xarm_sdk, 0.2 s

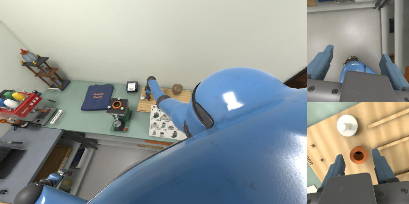R 635 -407 880, 14 10 -99, 56 -83 0, 56. L 375 387 993, 29 18 -94, 50 -86 -1, 94. Base. Head -38 55. Camera 87 -44 1702, 45 -35 -82, -62 -79 0
right.set_servo_cartesian([634.9, -406.8, 880.3, -180.0, -9.9, 33.8])
right.set_gripper_position(508)
left.set_servo_cartesian([375.5, 386.6, 993.2, -179.6, -20.0, 30.0])
left.set_gripper_position(850)
base.move(0.0, 0.0, 0.0)
head.move(-38.0, 55.0)

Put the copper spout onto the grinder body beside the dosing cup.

right.set_servo_cartesian([633.6, -406.9, 864.0, -180.5, -10.0, 33.4])
left.set_servo_cartesian([375.5, 386.5, 993.1, -179.6, -20.0, 30.0])
